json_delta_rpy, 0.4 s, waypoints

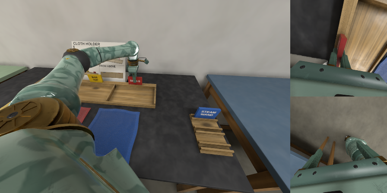R 264 -491 178, -1 0 -100, -100 -2 1, 110. L 528 525 68, 1 -1 -100, -78 -62 0, 11. Base. Head 45 43. Camera 158 58 458, 52 51 -68, 70 -71 0

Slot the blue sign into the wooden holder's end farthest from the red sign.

{"right": {"position": {"x": 0.7, "y": -0.1, "z": -0.1}}, "left": {"position": {"x": 0.5, "y": -0.7, "z": 1.5}, "rotation": {"roll": 0.2, "pitch": 0.1, "yaw": -0.1}, "grip": 0.38}, "base": {"forward": 0.2, "left": -0.2, "turn_left": 0.0}, "head": {"pan": -0.2, "tilt": 0.0}}
